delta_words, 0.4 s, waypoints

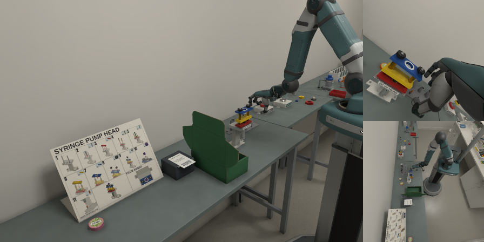R 370 535 1373, -19 95 25, -57 -31 77, 40, tips 15 9 116, 15 85 117, 6 43 74. Base. Camera 763, -2 39 92, 100 4 0

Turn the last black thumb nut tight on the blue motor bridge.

R left 19 near 24 ccw 4 close 1t499500500i500500500m500500500 B500500500
